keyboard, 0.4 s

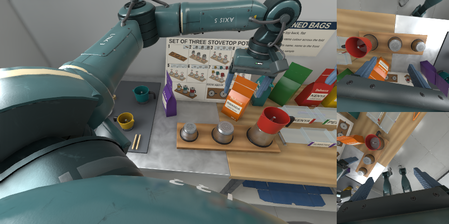R 355 161 199, 0 100 0, 71 0 -71, 110. L 232 294 366, 1 100 1, -97 1 22, 86. Base. Head 45 47. Camera 537, 0 73 68, 100 0 0

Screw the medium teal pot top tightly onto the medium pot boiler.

L> a85 r7 w29 q30
